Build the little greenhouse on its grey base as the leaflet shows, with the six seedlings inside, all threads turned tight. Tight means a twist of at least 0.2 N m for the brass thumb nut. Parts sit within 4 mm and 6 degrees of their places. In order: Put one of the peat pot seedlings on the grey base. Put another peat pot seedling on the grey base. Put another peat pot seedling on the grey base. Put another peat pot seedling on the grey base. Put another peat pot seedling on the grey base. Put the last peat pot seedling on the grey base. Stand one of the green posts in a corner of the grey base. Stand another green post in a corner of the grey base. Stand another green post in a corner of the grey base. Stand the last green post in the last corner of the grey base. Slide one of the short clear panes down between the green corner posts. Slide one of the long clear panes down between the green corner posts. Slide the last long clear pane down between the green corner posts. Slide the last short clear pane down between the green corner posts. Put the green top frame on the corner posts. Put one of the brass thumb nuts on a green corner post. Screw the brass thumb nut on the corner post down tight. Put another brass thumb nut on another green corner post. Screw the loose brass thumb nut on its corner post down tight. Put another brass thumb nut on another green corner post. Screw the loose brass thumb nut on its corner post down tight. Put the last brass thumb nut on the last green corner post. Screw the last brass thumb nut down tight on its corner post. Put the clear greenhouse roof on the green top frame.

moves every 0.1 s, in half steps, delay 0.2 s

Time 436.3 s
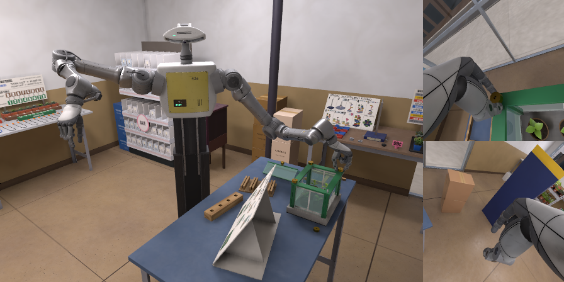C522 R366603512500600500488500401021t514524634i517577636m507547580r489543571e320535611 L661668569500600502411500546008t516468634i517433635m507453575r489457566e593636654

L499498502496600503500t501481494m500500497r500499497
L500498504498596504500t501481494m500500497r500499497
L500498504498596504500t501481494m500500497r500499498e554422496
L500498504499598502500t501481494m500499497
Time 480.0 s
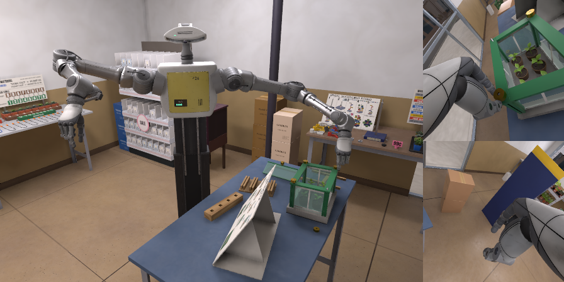C522 R367603512500600500488500401021t514524634i517577636m507547580r489543571e320535611 L660668574501600499552500586000t517458631i518441634m507452568r489453560e620592656

L488498510505578503500t500492498
L490498511506578501500t500491497i502512495
L494498508504576500500t500490496
L497498505504550500500t500489496i502513495
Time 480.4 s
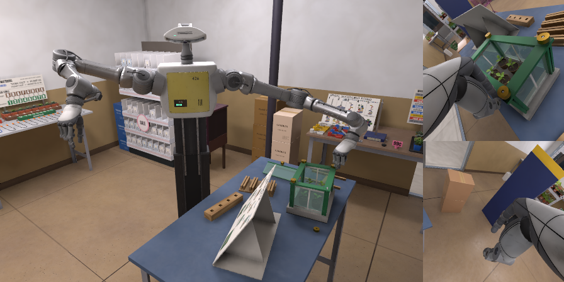C522 R367603512500600500488500401021t514524634i517577636m507547580r489543571e320535611 L659668574500600499591500541000t517458632i519446633m507452568r489453560e620596636

L499500506504518500500t499505503i499495503m500501513r500503511
Lt499503503i499498502
L499500511t500501503i500499502
L498498504500500500500t501496501i500499501
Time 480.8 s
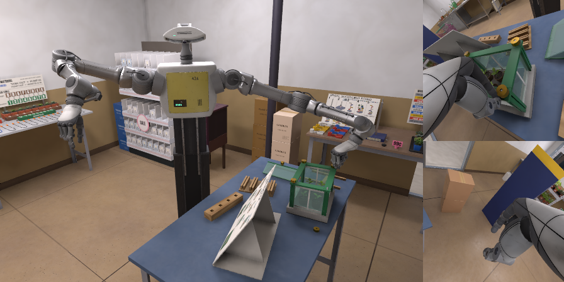C522 R367603512500600500488500401021t514524634i517577636m507547580r489543571e320535611 L659667574500600499598501520000t517460633i518446634m507453574r489456565e619596627

Lt501495500
Li500501500
Lt501490497i501509497m500500498r500500499
Lt502483493i503516493m500500496r500500497
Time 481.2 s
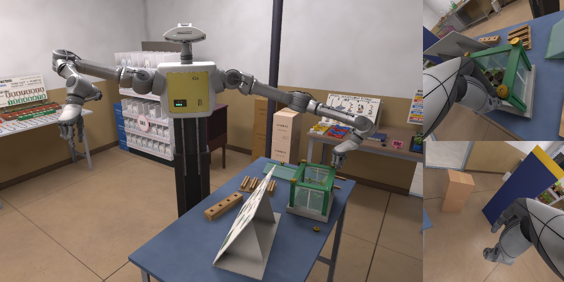C522 R367603512500600500488500401021t514524634i517577636m507547580r489543571e320535611 L659667574499600499598501520000t517458635i518445635m507453580r489456571e619596626

Lt501486495i502513495m500500497
Lt499499498i500499499m500501500r500500499
Lt498513500i498480502m500500503r500500502
Lt497518500i498478501r500500503
Li498478500
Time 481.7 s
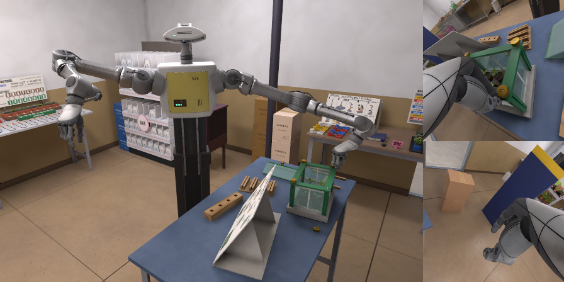C522 R367603512500600500488500401021t514524634i517577636m507547580r489543571e320535611 L659667574499600499598501520000t517458634i518445635m507453578r489456568e619596626

Li499484499
Lt500502500i500495500
Li500500501
hold
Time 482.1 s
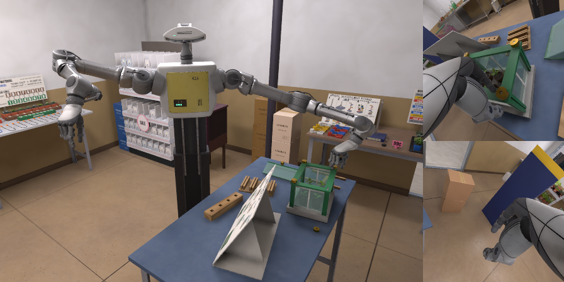C522 R367603512500600500488500401021t514524634i517577636m507547580r489543571e320535611 L659667574499600499598501520022t514475634i516421635m507453580r489456571e619596626

Li500503500
hold
hold
L493496510498492499500
L485494515500482500500
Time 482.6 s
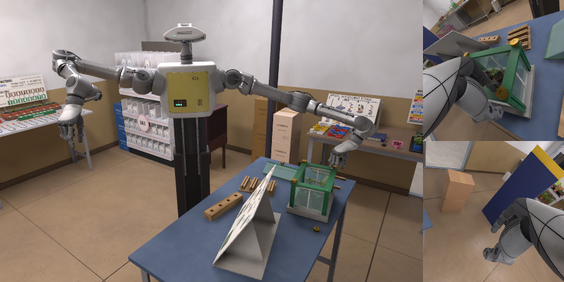C522 R367603512500600500488500401021t514524634i517577636m507547580r489543571e320535611 L659667574500600499598501520020t514475634i517424636m507453580r489456571e619596626

L488494514500464500500
L496496507499444502500
L498498504499428502500
L497498501499420502500
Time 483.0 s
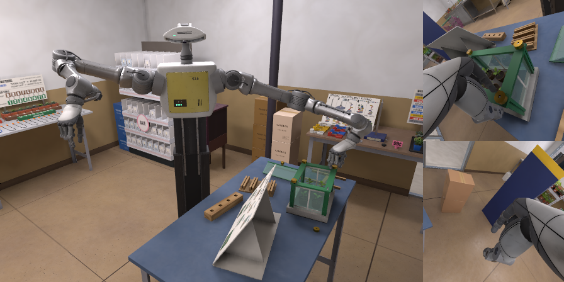C522 R367603512500600500488500401021t514524634i517577636m507547580r489543571e320535611 L657667576500600500592500539020t514475634i517424636m507453580r489456571e620595640

L497496501497416501500e495478601
L498496504498412499500
L500496504498408499500
L498498504496408498500
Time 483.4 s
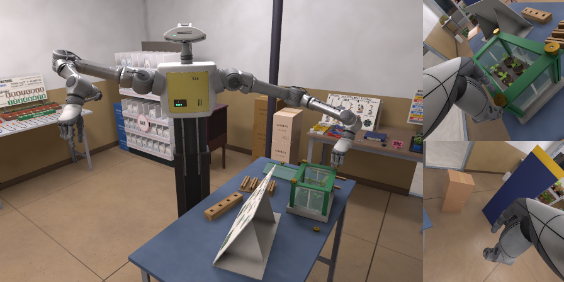C522 R367603512500600500488500401021t514524634i517577636m507547580r489543571e320536611 L657667576500600500553500585020t514475634i517424636m507453580r489456571e619591660

L497498501496420500500
L496498500496434500500
L494498499496458500500
hold
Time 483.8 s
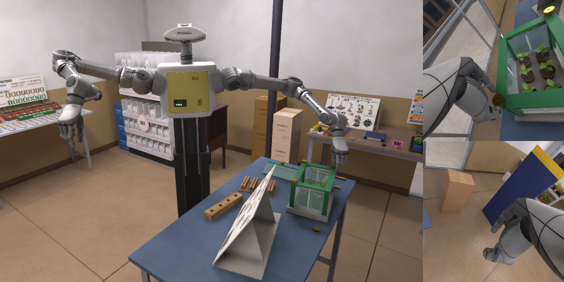C522 R366603512500600500488500401021t514524634i517577636m507547580r489543571e320536611 L658667576500600500488499599021t514475634i517424636m507453580r489456571e619578670

hold
Lt500498500
hold
hold
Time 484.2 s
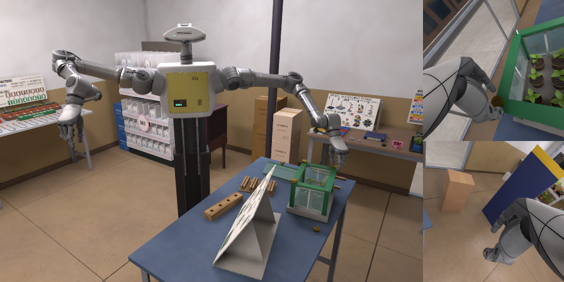C522 R367603512500600500488500401021t514524634i517577636m507547580r489543571e320536611 L657667576500600499481501598021t514475634i517424636m507453580r489456571e619577672

L499498506503498499500
L499498511503496499500
L500498509
hold
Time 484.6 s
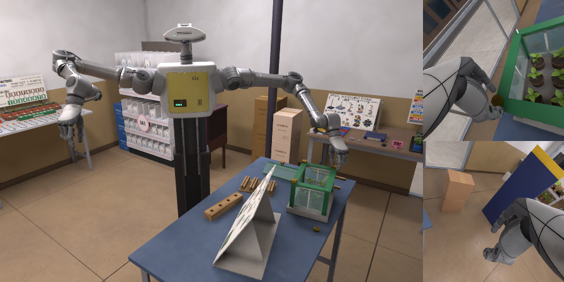C522 R367603512500600500488500401021t514524634i517577636m507547580r489543571e320536611 L657667577500600500479500598019t515474634i517424636m507453580r489456571e619577672

Lt500501500
hold
Lt500498500i499503500
L498500504t501494500i500506500
L498504504
Lt501495500i500507500
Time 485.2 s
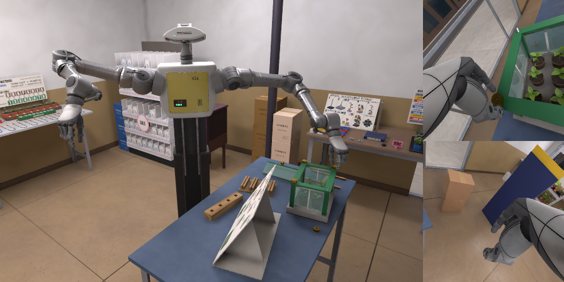C522 R367603512500600500488500401021t514524634i517577636m507547580r489543571e320536611 L657667577500600500479500598018t515473634i516425636m507453580r489456571e619577672

Lt501495500i500506500
L498498504500502500500t500501500i500506500
L498500504500510500500t500496499i501506499
L501500503501530498500t501488497i502513496m500500498r500500498e503502486
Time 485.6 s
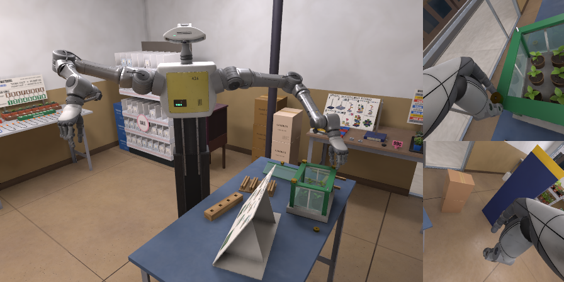C522 R367603512500600500488500401021t514524634i517577636m507547580r489543571e320536611 L657668577500600500480500598011t515469635i516431636m507453580r489456571e619577672

L501500503503550499500t502480494i503518493m500500496r500500497
L499500502502564501500t502479493i504521492r500500497
L499500502501572503500t502478493i504521492m500500497r500500497
L497498501499576502500t502478493m500500497r500500497
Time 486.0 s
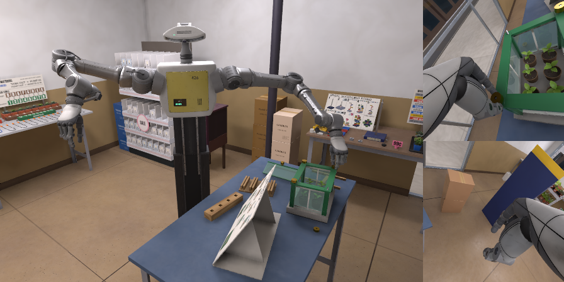C522 R366603512500600500488500401021t514524634i517577636m507547580r489543571e320535611 L657668577501600501506499600009t516468634i516433636m507452578r489456569e619582668

L496498503501576503500t502479493m500500497r500500497
L496498503502576501500t502479493m500500497r500499497
L499498502502574501500t502479493m500500497r500499497
L499498502503572499500t502479493m500500497r500499497
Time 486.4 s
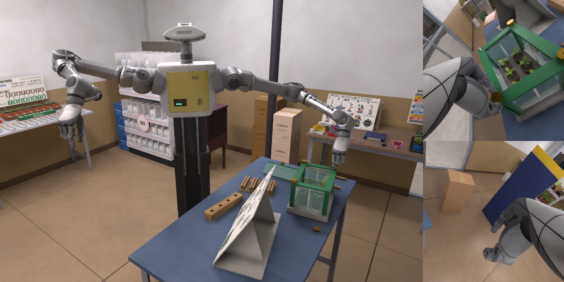C522 R367603512500600500488500401021t514524634i517577636m507547580r489543571e320535611 L657668577500600499564501577008t516467634i518433636m507452574r489456565e619592655

L498498504503572499500t502479493m500500497r500499497
L498498504504576500500t502479493m500500497
L500498504504578500500t502479493m500500497r500499498
L500498504503552499500t503479493m500499498r500499499
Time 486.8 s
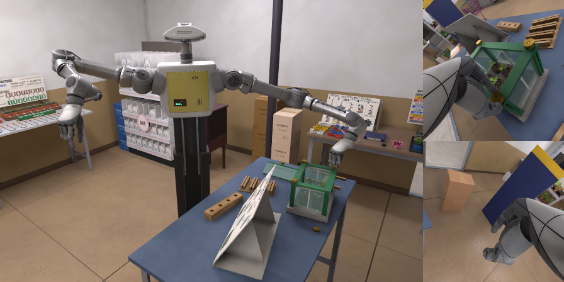C522 R367603512500600500488500401021t514524634i517577636m507547580r489543571e320535611 L657668577500600498592501539008t516467634i517433636m507452570r489455562e620595636

L500498504503522499500t502479493i503522492
Lt503480493
Lt502480494
Lt502483495i503519494
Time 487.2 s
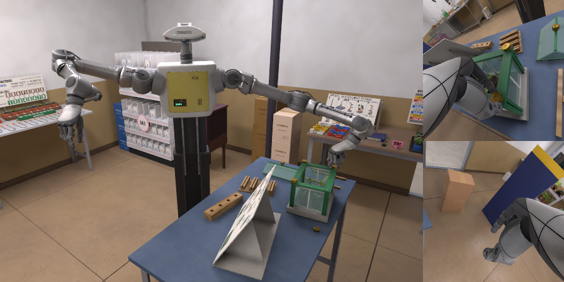C522 R366603512500600500488500401021t514524634i517577636m507547580r489543571e320535611 L657668577499600499600501508009t516467634i517432636m507451568r489454560e619596628

Lt501493498i501508498
L498498504501498498500t500501500i500500499
L498496504i500499500
L498494504501494498500t500501500
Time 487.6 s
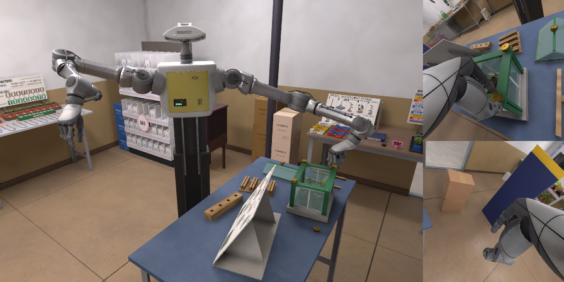C522 R366603512500600500488500401021t514524634i517577636m507547580r489543571e320535611 L657668577499600500600501508009t516467634i517432636m507451568r489454560e619596628

L498492504500474500500i500499500
L498494504500448500500t500502500i500499500
L498496504500428500500t499505500i499495500m500500502r500501502e507490582
L498498504498418499500i499495499m500501506r500501505
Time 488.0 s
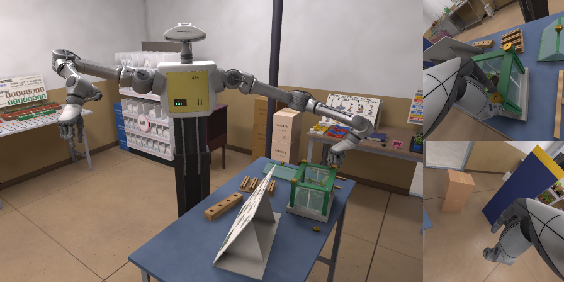C522 R367603512500600500488500401021t514524634i517577636m507547580r489543571e320535611 L657667577500600500598500522012t515469634i517429636m507451568r489454560e620595635

L498496504498412499500t500503500i500497499r500501506
L499494502498410499500m500500506r500501506
L497496501496406500500i500501500m499499504r500501505e495462597
L499498502496406498500m499501506r500502505
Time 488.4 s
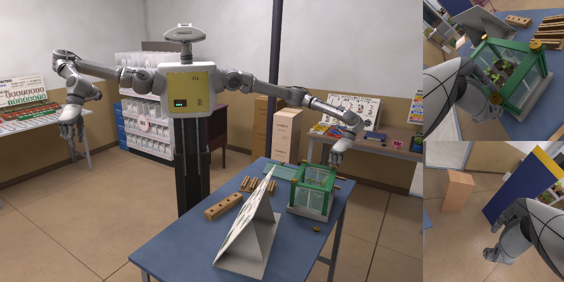C522 R367603512500600500488500401021t514524634i517577636m507547580r489543571e320535611 L657667578500600502567498574018t515473634i517425635m507452573r489455566e620591656

L499498502496416498500
L497496501496426498500
L496498500496446500500
L494498499496474500500
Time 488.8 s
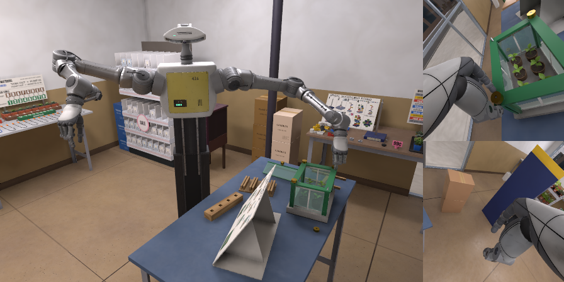C522 R366603512500600500488500401021t514524634i517577636m507547580r489543571e320536611 L658667578500600502508498600018t515473634i517425635m506453579r489457571e620577669

hold
hold
hold
hold
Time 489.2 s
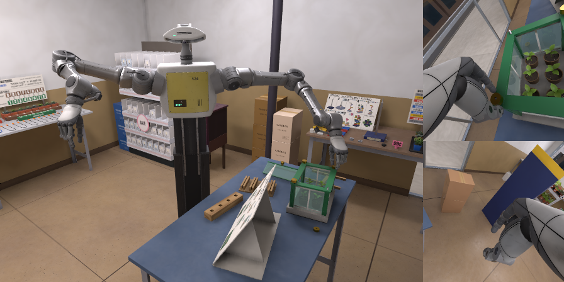C522 R367603512500600500488500401021t514524634i517577636m507547580r489543571e320536611 L657667577500600501490499599018t515473634i517425635m506453580r489457571e620573669

L499500502498498499500t500499500e502494496
L499502502498494499500t501495500i500504500
L499500502500496500500
Lt501495500i500505500
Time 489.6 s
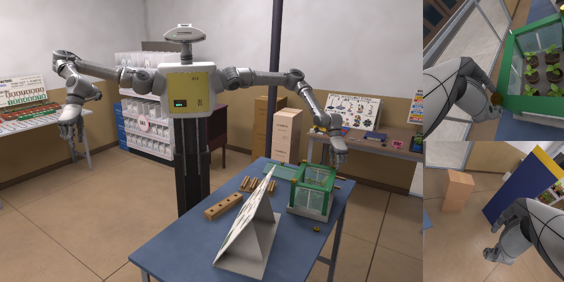C522 R367603512500600500488500401021t514524634i517577636m507547580r489543571e320537611 L657668578500600500488500599017t515473634i517425635m506453580r489457571e620572669

L499498502500504500500t501496500i500505500
L499498502500510500500t500501500i500505500
L501498503501530498500i500505500
L501498503501552498500t501493498i501507498r500500499
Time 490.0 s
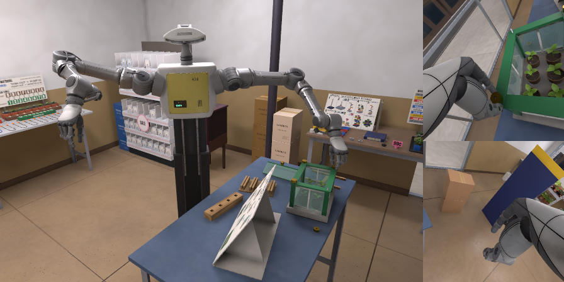C522 R367603512500600500488500401021t514524634i517577636m507547580r489543571e320536611 L657668578500600500489500599010t515468634i517430636m506453580r489457571e620573669

L499500502502574501500t501485496i502514495m500500497r500500497
L497500501501588503500t502479494i503520493
L495498502501590503500t501482495i503520493m500500496r500500497e505550417
L494498503501582503500t501482495m500500497r500500497
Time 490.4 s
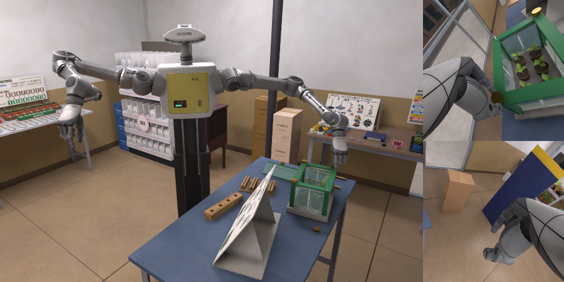C522 R367603512500600500488500401021t514524634i517577636m507547580r489543571e320536611 L658668577501600500532499595008t516466634i516432635m506453578r489457569e619588663

L494498503502552501500t501483494m500500497r500500497
L495498506503520499500t501483494m500500497r500500497
Lt501483494m500500497r500499497
Lt501483494m500500497r500499497
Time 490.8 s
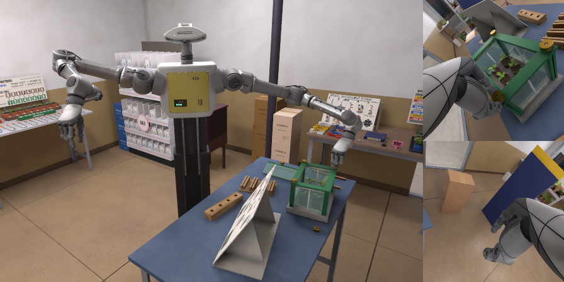C522 R367603512500600500488500401021t514524634i517577636m507547580r489543571e320535611 L658668577500600499573501569007t516466634i516433635m507453575r489457566e620592651

L496496503500500500500t501483494m500500497r500499497
Lt501483494m500500497
Lt500483494m500500497r500499498
Lt500482494m500499498
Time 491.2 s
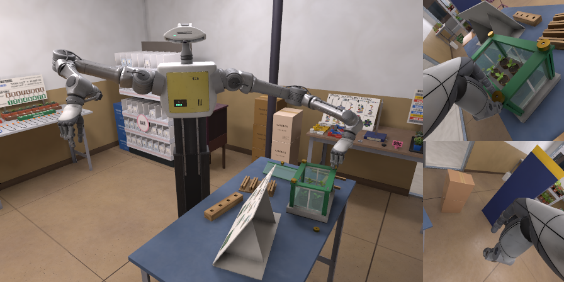C522 R367603512500600500488500401021t514524634i517577636m507547580r489543571e320535611 L658668577500600499573501568007t516466633i517433635m507453571r489456562e620593651

L496496503500500500500t500482494m500499498r500498499
Lt500482494
Lt500482494
Lt500482494
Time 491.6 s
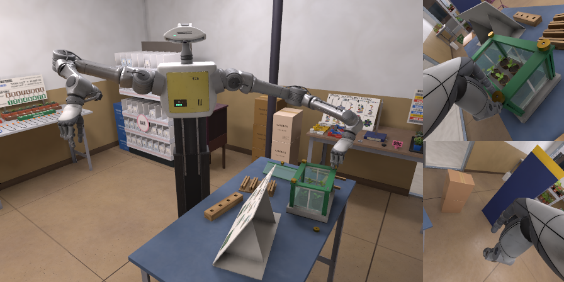C522 R367603512500600500488500401021t514524634i517577636m507547580r489543571e320535611 L658668577499600498573502568007t516466633i517433635m507452568r489454560e620593650

Lt500482494
Lt500491498i501509497
L496498507503500499500t500499500i500500501
L494498511t500501500i500499500
L490496511503498499500
L491496509t500500499i500500499
L496496507501496498500t500499499
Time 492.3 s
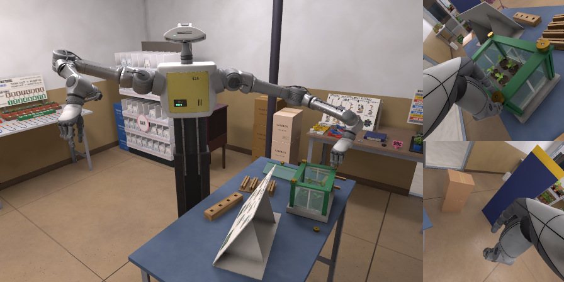C522 R367603512500600500488500401021t514524634i517577636m507547580r489543571e320535611 L657667577499600499573501568011t515468634i516430636m507452568r489454560e620592651

L498496504501480498500t500503499i500496499m500500501
L499496502500456500500t499505500i500493500m500500502r500502505
L498496504500438500500t499506501i500493500m500501508r500503507
L498498504499430497500t500503501i500497501m500499508r500503507e495462565
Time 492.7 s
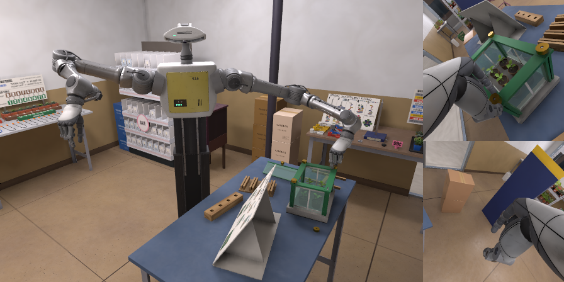C522 R367603512500600500488500401021t514524634i517577636m507547580r489543571e320535611 L656667578500600500565500576014t515471633i516429635m507452568r489454560e620591657

L498498504499428497500m500500507r500501506
L499496502498432499500i500501500m500500502
L497496501496450500500m500500502r500500503
L496498500496476498500m500500502e503468508
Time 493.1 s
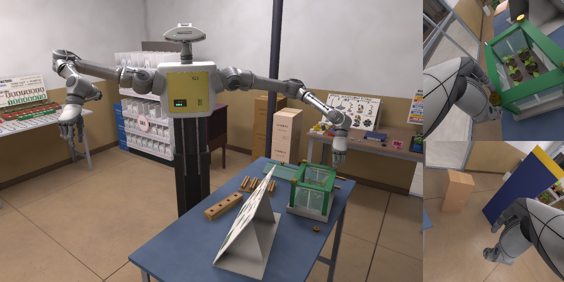C522 R367603512500600500488500401021t514524634i517577636m507547580r489543571e320535611 L657667579500600502519498598021t514475634i516423636m507452576r489457569e619581669

hold
Lm500500502
hold
Lm500500502
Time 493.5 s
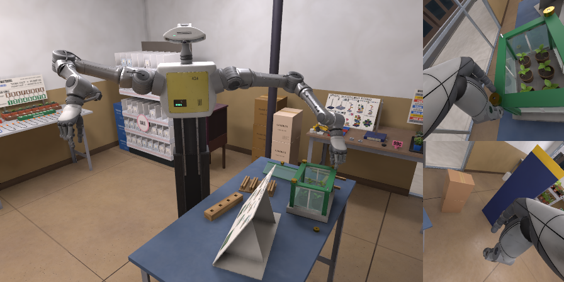C522 R367603512500600500488500401021t514524634i517577636m507547580r489543571e320536611 L656667578500600500503500600020t514475634i516424635m507452578r489457571e620576670

Lm500501501
L503498499499502502500
L504498497
L502496496
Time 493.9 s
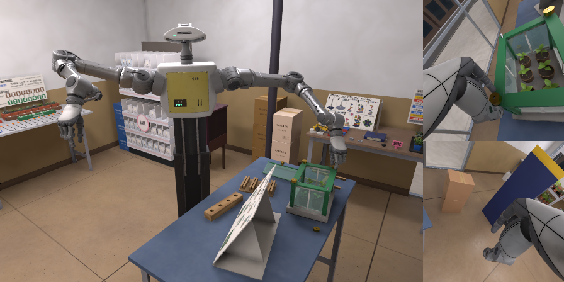C522 R367603512500600500488500401021t514524634i517577636m507547580r489543571e320536611 L656667578500600500503500600020t514475634i516424635m507453580r489457571e619577670

hold
hold
hold
hold
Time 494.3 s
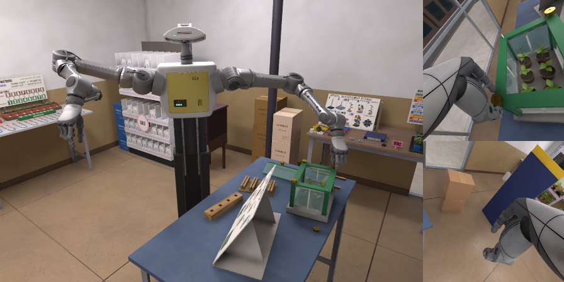C522 R367603512500600500488500401021t514524634i517577636m507547580r489543571e320536611 L657667577500600500504500600020t514475634i516424635m507453580r489457571e619578669

L501502503t500498500i500501500
L501504503t501495500i500505500
hold
L499500502500502500500t501496500i500505500
Lt501496500i500505500
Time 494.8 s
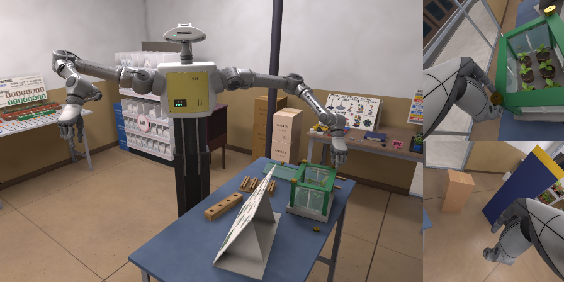C522 R367603512500600500488500401021t514524634i517577636m507547580r489543571e320536611 L657668577500600500504500600014t515471634i517427635m507453580r489457571e619579669

Li500505500
Lt500496500i500505500
Lt500494498i501507498
Lt502481494i503519493m500500497r500499497
L499500502500502500500t503469487i505531486r500500497
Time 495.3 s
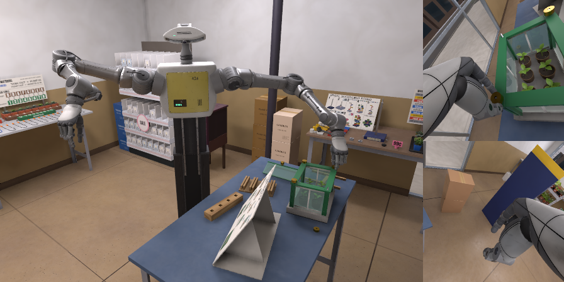C522 R366603512500600500488500401021t514524634i517577636m507547580r489543571e320536611 L657668577500600500505500600010t515468634i516431636m507453580r489457571e619579669

L498498504500514500500t504467486i506533485m500500496r500500497
L498498504500528500500t503467486m500500497r500500497
L498498504500542500500t503468487m500500497r500500497
L499498502500556500500t503468486m500500497r500500497
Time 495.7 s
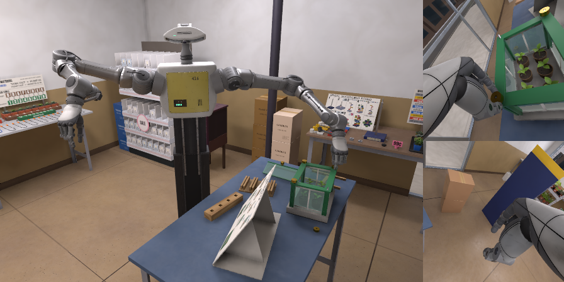C522 R367603512500600500488500401021t514524634i517577636m507547580r489543571e320536611 L658668578499600500515500599007t516466634i518432635m507453576r489457568e619583668

L499498502500562500500t503469487i506533485m500500497r500499497
L499496502500558500500t503469487m500500497r500499497
L499496502502536501500t503469487m500500497r500499497
L497496501503514499500t503469487m500500497r500499497
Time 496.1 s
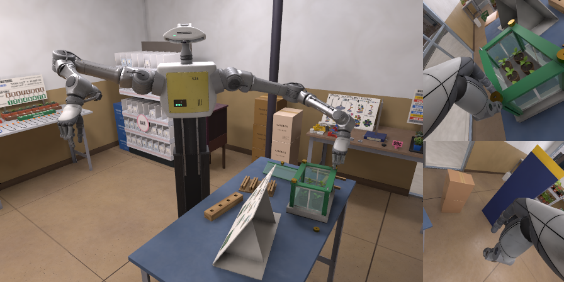C522 R367603512500600500488500401021t514524634i517577636m507547580r489543571e320536611 L657668578500600499554501584007t516465633i516432635m507453572r489456564e619591659

Lt503469487m500499497
Lt503469487r500499499
Lt502476491i505526490
L499498502t500492498i501509498m500500501
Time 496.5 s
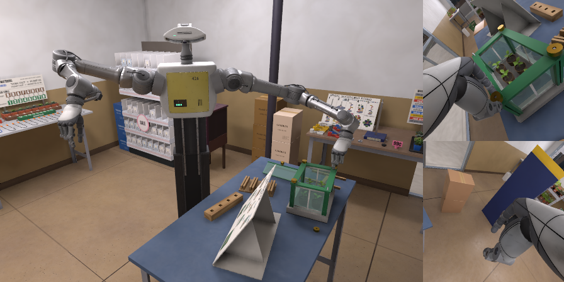C522 R367603512500600500488500401021t514524634i517577636m507547580r489543571e320536611 L657668577500600500559500581007t516465633i516432635m507452569r489455561e620592657

Lt500501500i499500500m500501501r500501500
Li498500500
L499498502500500500500t500501500i499499500
L497496501500498500500e502490501
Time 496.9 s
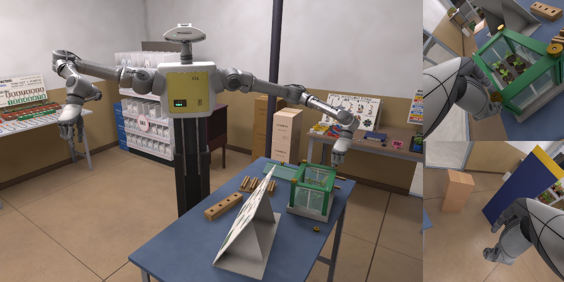C522 R366603512500600500488500401021t514524634i517577636m507547580r489543571e320536611 L657668577500600500559500581010t516468634i517430636m507453569r489455561e620592657

L496494500500492500500t500502499i500497499
L497494501500470500500t499505499i500495499m500500502r500500503
L497494501500446500500t499505500i500496500m500500505r500501506
L496494503498436499500m500500507r500502507
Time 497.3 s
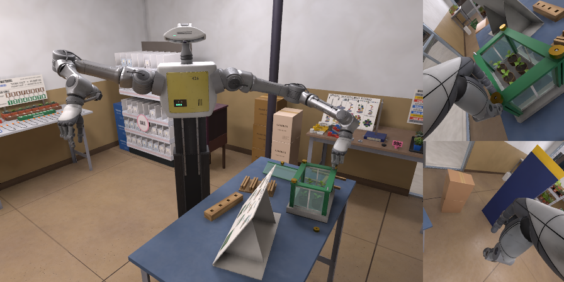C522 R367603512500600500488500401021t514524634i517577636m507547580r489543571e320536611 L657668577499600500550500587014t515470633i516428635m507453570r489455561e620589660

L498496504498436499500t500501501m499500507r500501506e501444541
L499498502498440499500i500501500m499500505r500500505
L499498502499446497500
L497498501499454497500m500500502
